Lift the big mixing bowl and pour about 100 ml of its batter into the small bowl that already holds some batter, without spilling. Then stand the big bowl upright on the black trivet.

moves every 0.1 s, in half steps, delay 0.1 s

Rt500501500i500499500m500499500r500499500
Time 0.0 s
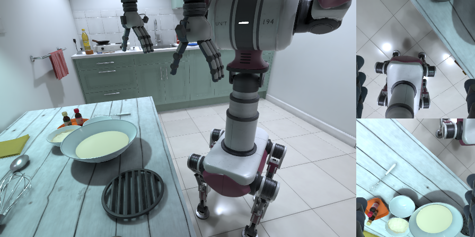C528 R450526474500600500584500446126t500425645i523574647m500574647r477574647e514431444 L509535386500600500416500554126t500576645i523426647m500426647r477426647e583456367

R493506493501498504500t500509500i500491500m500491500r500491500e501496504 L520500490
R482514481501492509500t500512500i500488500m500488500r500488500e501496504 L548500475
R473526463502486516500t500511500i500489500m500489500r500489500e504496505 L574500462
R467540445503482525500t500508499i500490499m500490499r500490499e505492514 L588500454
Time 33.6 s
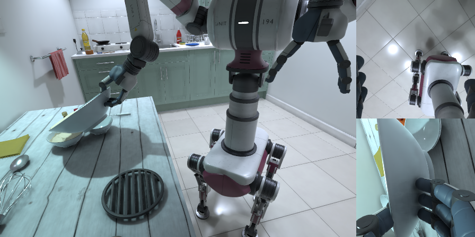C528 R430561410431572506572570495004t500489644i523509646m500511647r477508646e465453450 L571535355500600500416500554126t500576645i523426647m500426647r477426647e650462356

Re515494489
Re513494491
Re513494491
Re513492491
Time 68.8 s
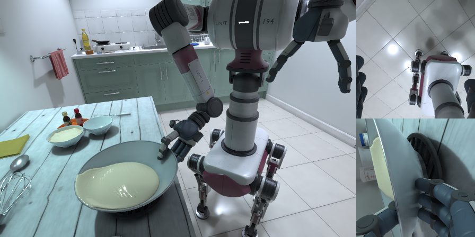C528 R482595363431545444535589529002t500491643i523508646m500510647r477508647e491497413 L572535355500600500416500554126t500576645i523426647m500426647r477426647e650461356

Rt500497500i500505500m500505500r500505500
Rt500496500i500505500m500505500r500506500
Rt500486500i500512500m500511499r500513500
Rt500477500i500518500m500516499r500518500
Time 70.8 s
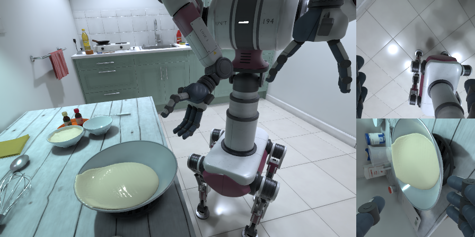C528 R493567371435553446541585534083t500449645i523550646m500550647r477550647e489472419 L572535355500600500416500554126t500576645i523426647m500426647r477426647e650461356

R505476504e500478510
R501492502e500494503
Re500500500
hold
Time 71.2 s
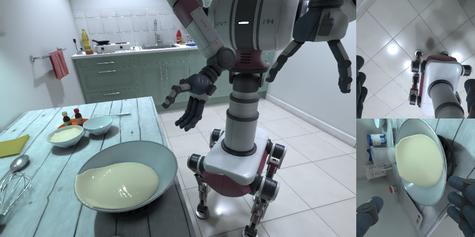C528 R494562372435554447542584534085t500448645i523550646m500550647r477550647e489466422 L572535355500600500416500554126t500576645i523426647m500426647r477426647e650461356

hold
hold
hold
hold
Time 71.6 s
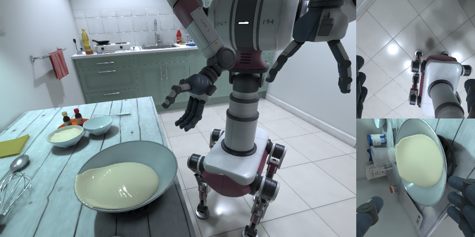C528 R494563372435554447542584534085t500448645i523550646m500550647r477550647e489467422 L572535355500600500416500554126t500576645i523426647m500426647r477426647e650461356

hold
hold
hold
hold
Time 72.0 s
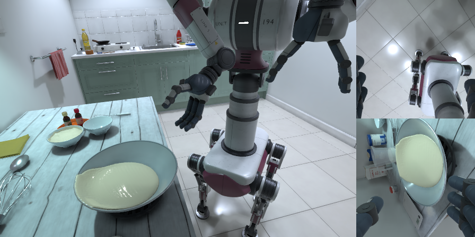C528 R494563372435554447542584534085t500448645i523550646m500550647r477550647e489467422 L572535355500600500416500554126t500576645i523426647m500426647r477426647e650461356

hold
hold
hold
hold
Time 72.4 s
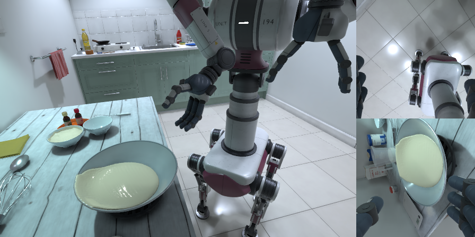C528 R494563372435554447542584534085t500448645i523550646m500550647r477550647e489467422 L572535355500600500416500554126t500576645i523426647m500426647r477426647e650461356

done
